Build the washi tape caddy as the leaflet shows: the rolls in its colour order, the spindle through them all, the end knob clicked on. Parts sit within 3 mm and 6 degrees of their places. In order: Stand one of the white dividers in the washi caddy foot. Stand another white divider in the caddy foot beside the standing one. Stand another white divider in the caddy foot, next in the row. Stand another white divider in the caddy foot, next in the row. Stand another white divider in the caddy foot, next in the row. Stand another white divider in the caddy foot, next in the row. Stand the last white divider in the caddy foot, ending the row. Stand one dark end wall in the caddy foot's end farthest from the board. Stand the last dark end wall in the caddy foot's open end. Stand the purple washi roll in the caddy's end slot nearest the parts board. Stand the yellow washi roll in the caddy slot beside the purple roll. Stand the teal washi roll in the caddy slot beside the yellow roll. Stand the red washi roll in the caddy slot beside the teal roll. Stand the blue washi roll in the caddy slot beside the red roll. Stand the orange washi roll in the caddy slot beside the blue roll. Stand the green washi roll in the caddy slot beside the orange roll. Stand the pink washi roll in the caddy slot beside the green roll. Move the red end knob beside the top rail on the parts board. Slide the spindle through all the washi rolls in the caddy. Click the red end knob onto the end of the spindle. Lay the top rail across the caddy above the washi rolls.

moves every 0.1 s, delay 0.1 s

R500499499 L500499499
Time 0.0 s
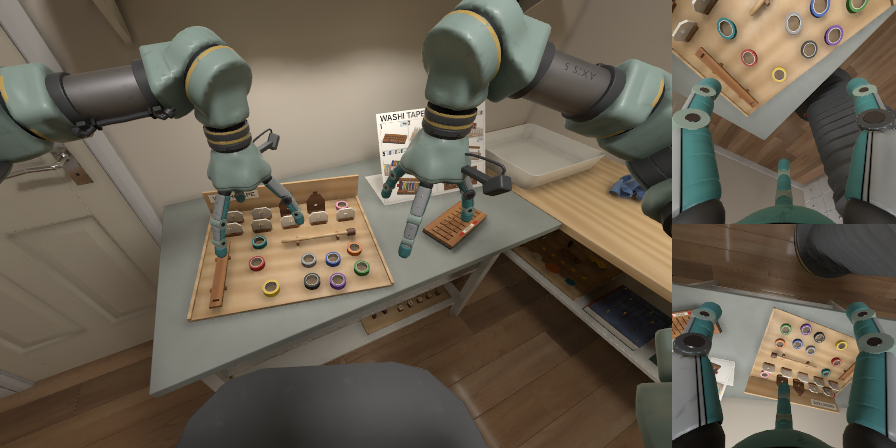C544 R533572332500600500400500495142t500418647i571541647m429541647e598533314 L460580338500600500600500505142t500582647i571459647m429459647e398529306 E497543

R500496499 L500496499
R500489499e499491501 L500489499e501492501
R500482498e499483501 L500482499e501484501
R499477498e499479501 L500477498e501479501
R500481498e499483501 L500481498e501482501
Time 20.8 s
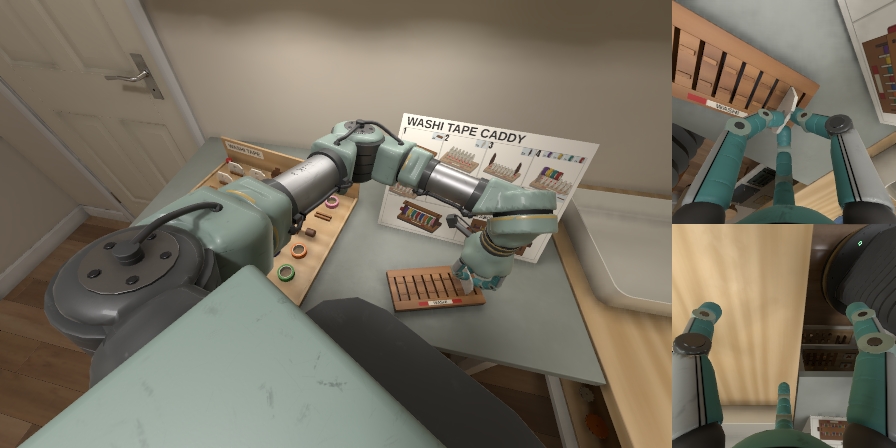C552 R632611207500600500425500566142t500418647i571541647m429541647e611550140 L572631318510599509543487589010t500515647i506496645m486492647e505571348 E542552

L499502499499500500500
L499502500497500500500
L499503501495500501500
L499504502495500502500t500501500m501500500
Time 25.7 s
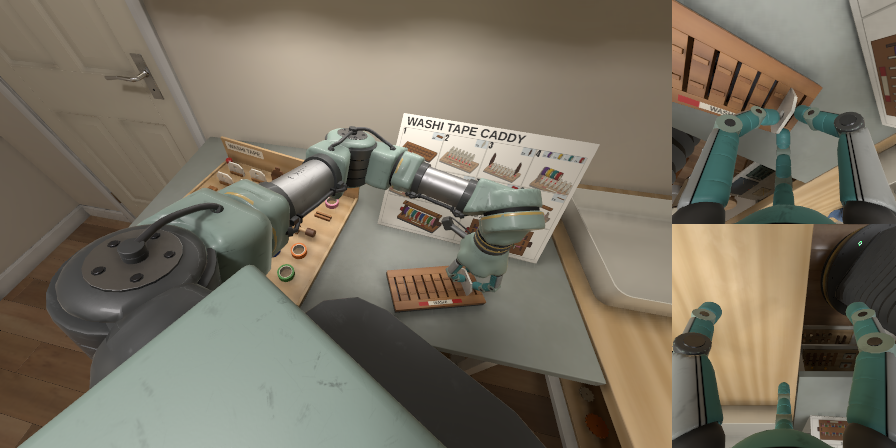C552 R632611207500600500425500566142t500418647i571541647m429541647e611550140 L573634319513599504542491590023t500522646i513492644m482489647e502574349 E542552

Li503499502m501501500
Lt500499500
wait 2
L493487503500498500500i498501501
L486476508499496500500
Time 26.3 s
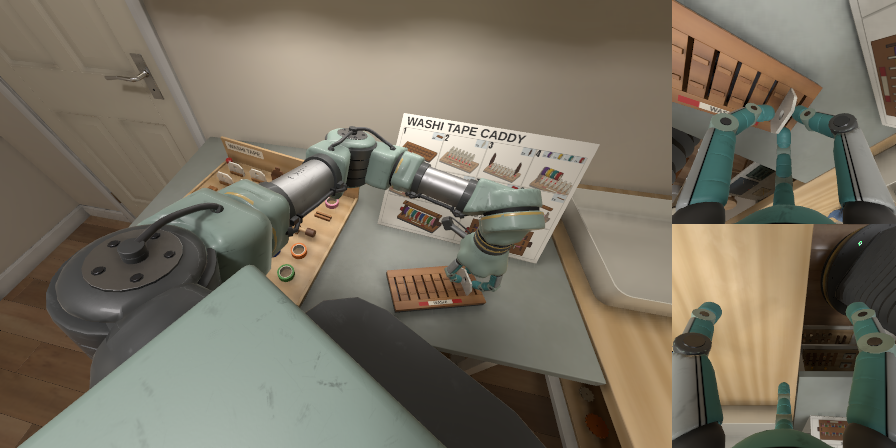C552 R632611207500600500425500566142t500418647i571541647m429541647e611550140 L573634319513599504542491590024t500519647i518489646m483490647e502574349 E542552

L471474517499492500500i498501500
L456480526499488500500
L445489532499484500500
L440494535499483501500
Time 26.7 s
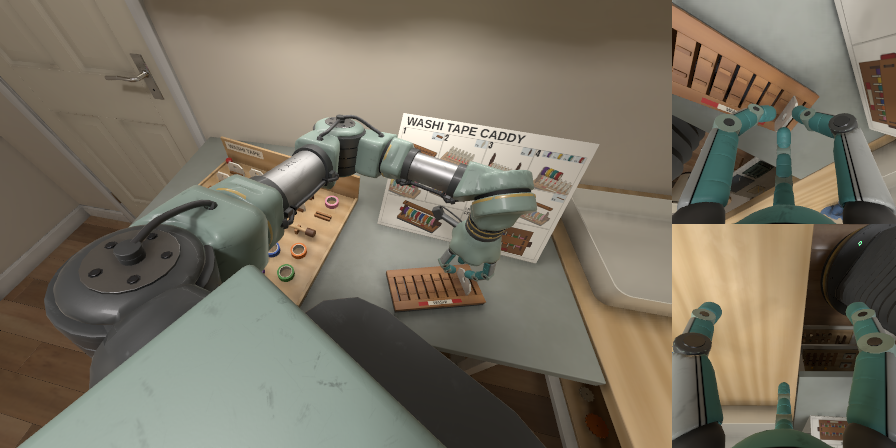C552 R632611207500600500425500566142t500418647i571541647m429541647e611550140 L566628323513599504536491593022t500519647i516491647m483490647e495571353 E542552

L438497536499482501500
L438498536499483501500
L438498536499482501500
L438499536499482501500
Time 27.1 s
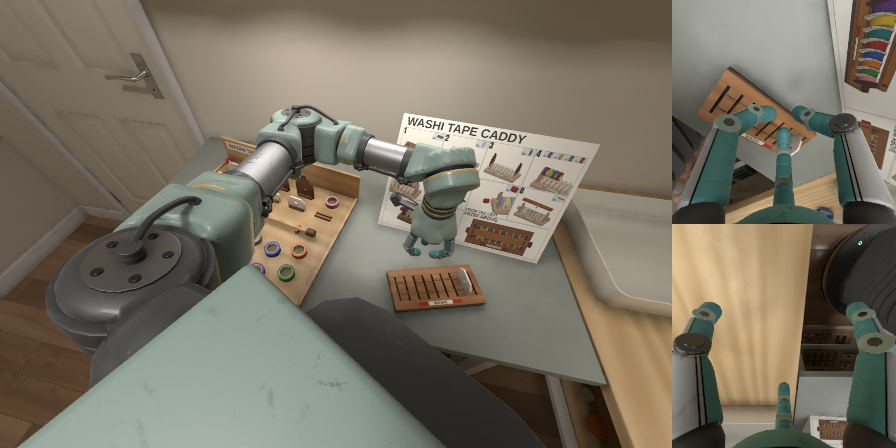C552 R632611207500600500425500566142t500418647i571541647m429541647e611550140 L547626334512599506517492598022t500519647i516491647m483490647e476570359 E542552

L438499536499482501500
L438499536499482501500
L438498536499483501500
L438498536499483501500
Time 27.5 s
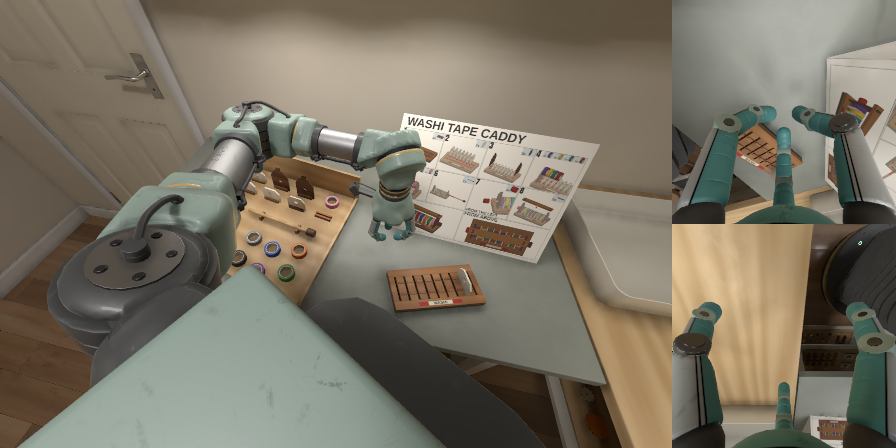C552 R633611207500600500425500566142t500418647i571541647m429541647e611550140 L528626346510599506497494600022t500519647i516491647m483490647e454569361 E542552

L438499536499483501500
L438498536499482501500
L438499536499482501500
L439498536499482501500
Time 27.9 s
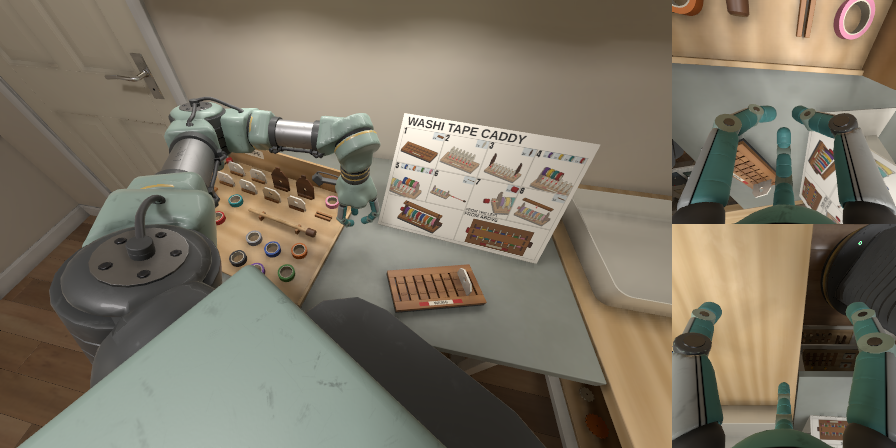C552 R633611207500600500425500566142t500418647i571541647m429541647e611550140 L508626357508599507478495597022t500519647i516491647m483490647e433566357 E542552

L439498536499482501500
L439498537499482501500
L438499536499482501500
L439500536499483501500
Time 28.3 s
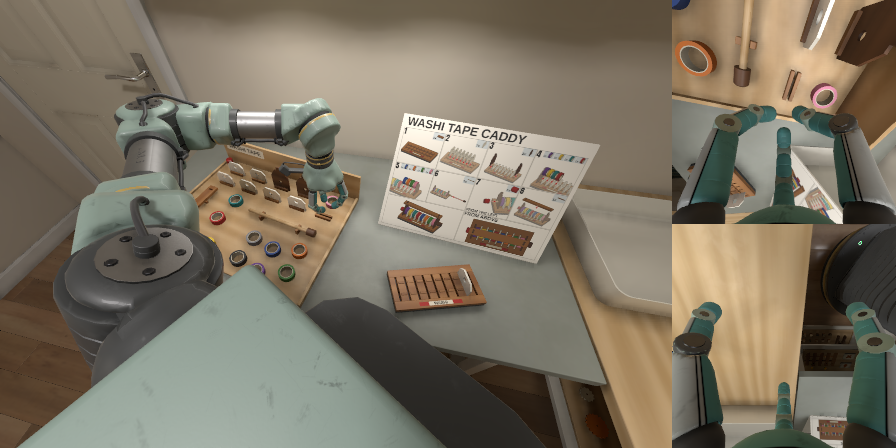C552 R633611207500600500425500566142t500418647i571541647m429541647e611550140 L489626369505600507459496591022t500519647i516491647m483490647e417562351 E542552

L447504531500485500500
L457508525500488500500
L472508515500492500500
L485505508
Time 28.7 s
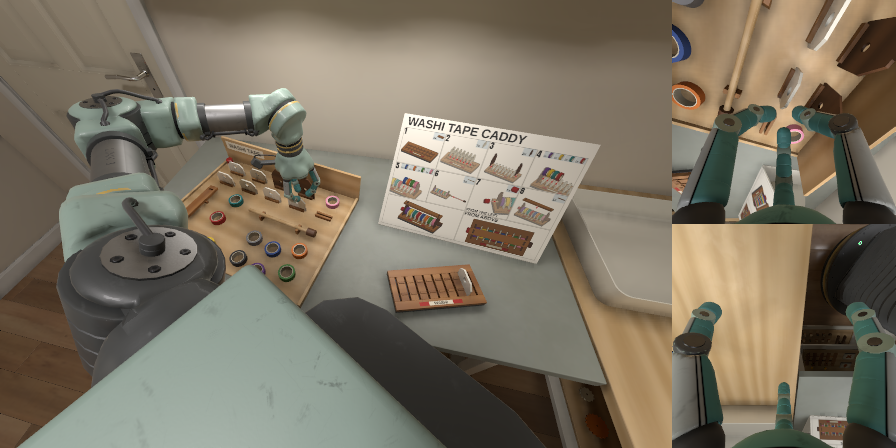C552 R633611207500600500425500566142t500418647i571541647m429541647e612550140 L472627380504600507444497583022t500519647i516491647m483490647e407559345 E542552

hold
hold
hold
hold
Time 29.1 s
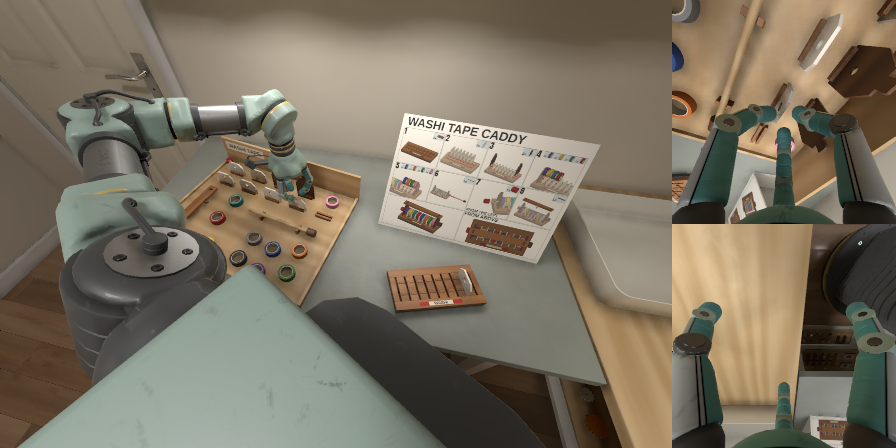C552 R633611207500600500425500566142t500418647i571541647m429541647e612550140 L468629382504600507441497581022t500519647i516491647m483490647e405558344 E542552

hold
hold
L500499498
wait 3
L501510499
L502519498500500501500
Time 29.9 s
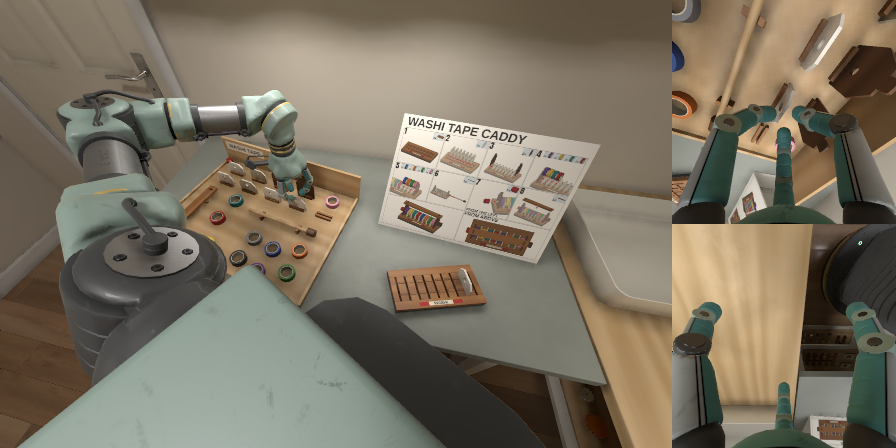C552 R633611207500600500425500566142t500418647i571541647m429541647e612550140 L468629382504600507441497581022t500519647i516491647m483490647e405558344 E542552

L502519498
hold
L500504499
hold
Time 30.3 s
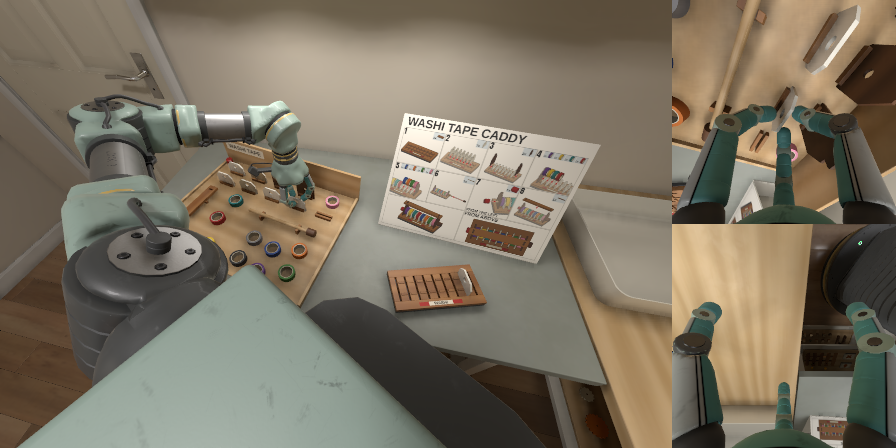C552 R633611207500600500425500566142t500418647i571541647m429541647e612550140 L469634381503600506441496581022t500519647i516491647m483490647e407560344 E542552

hold
hold
Lt500496500i493504498m503502500
hold
Li493504498
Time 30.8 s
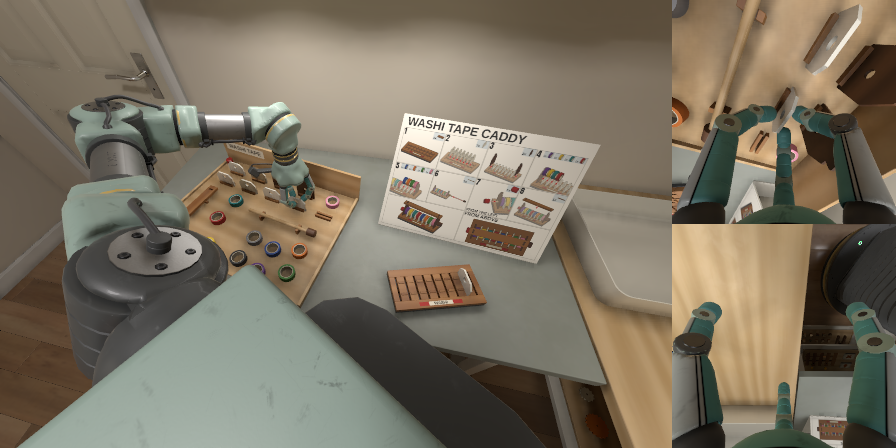C552 R633611207500600500425500566142t500418647i571541647m429541647e612550140 L469634381503600507441496581021t500519647i515491646m484490647e407560344 E542552

Li493504498
Li493504498
Li493504497
Lt500499499i492505496m502500499
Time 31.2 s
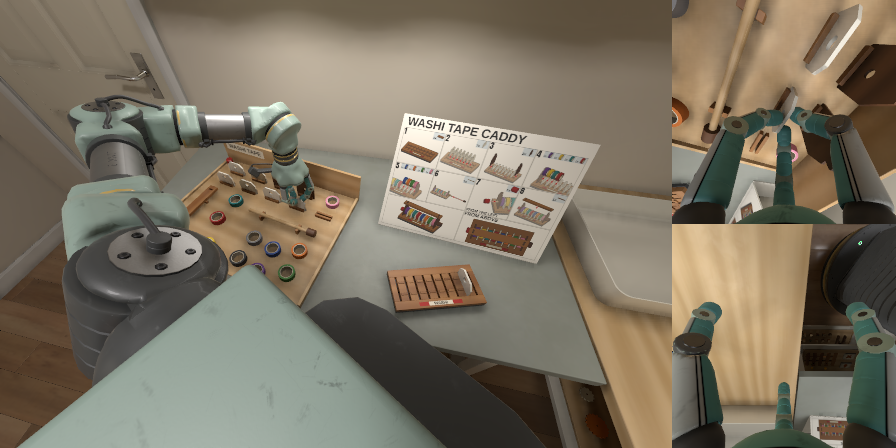C552 R633611207500600500425500566142t500418647i571541647m429541647e612550140 L469634381503600507441496581011t500516647i508495645m486492647e407560344 E542552

Li491505495m503500499
Lt500498498i490505494m504500498
Lt500497498m505499498
Lt500496498i490505494m506498498
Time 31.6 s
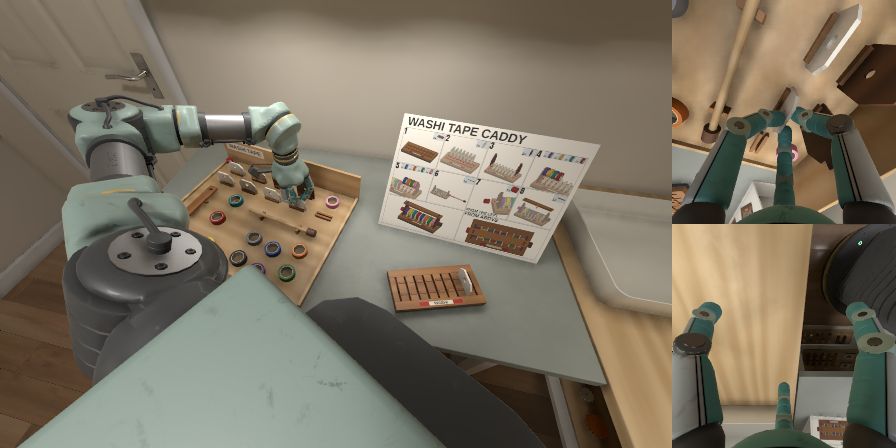C552 R633611207500600500425500566142t500418647i571541647m429541647e612550140 L469634381503600507441496581010t500516647i506497644m486493647e407560344 E542552

hold
hold
L502488498
L507478495500502500500
